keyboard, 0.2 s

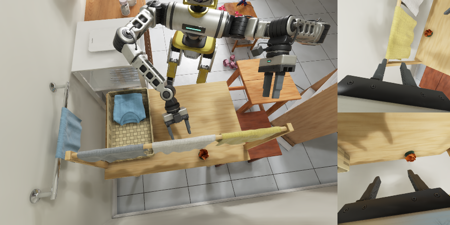R 60 765 210, 29 61 -73, 93 0 37, 75. L 348 493 276, -4 57 -82, -7 82 57, 38. Base. Camera 885, 0 92 39, 100 0 0

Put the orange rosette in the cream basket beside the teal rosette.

R> d28 f11 s2 k1 q2
